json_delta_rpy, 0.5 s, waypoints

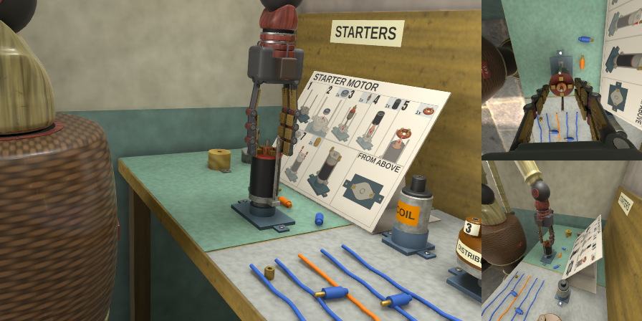R 486 -29 149, -1 -1 -100, 100 0 -1, 58. Camera 61 -741 347, 44 86 -27, 90 -44 6

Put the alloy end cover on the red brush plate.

{"arm": {"position": {"x": 0.4, "y": 3.0, "z": 19.5}, "rotation": {"roll": -0.1, "pitch": -0.1, "yaw": 0.0}}}
